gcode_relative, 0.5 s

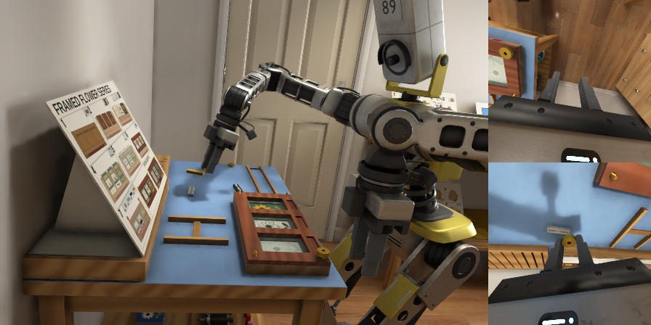R 513 -203 89, 34 5 -94, -16 99 0, 24. L 416 355 122, 0 0 -100, 24 97 0, 36. Base. Camera 783 739 403, -36 -89 -28, -93 34 10

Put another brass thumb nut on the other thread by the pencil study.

T1 G91 G1 X3.3 Y112.5 Z1.8 A0.4 B0.2 C6.3 S13.8
